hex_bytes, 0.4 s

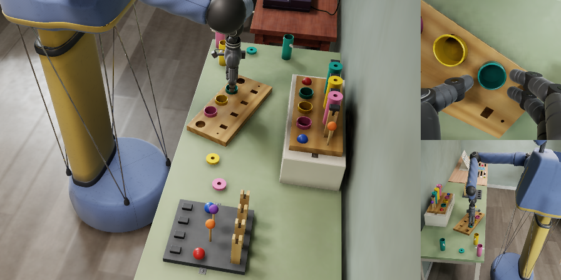R 98 1281 1640, 1 100 0, 3 -1 100, 54, tips 0 -39 176, 15 38 178, -15 38 178. Base. Camera 1353, 0 70 71, 100 -1 0

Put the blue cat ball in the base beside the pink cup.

8018007D5800800800A2D8008008008008087F3800800800800800800
